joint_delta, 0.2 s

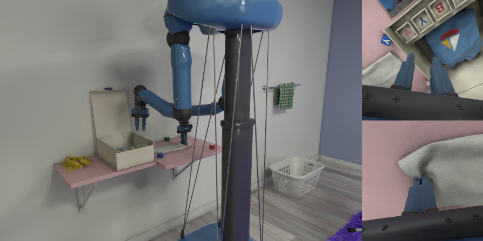R joints -21 4 79 -1 -82 18, 441 -84 25, 0 -1 -100, -6 100 -1, 2. L joints 15 -9 123 2 -109 -59, 389 287 195, 8 0 -100, 71 70 6, 30. Torso joints 823. Base. Camera -946 1002 556, 78 -59 -21, -61 -79 -1

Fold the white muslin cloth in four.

R488501518491475512501 L500500499500500500500 B500500500
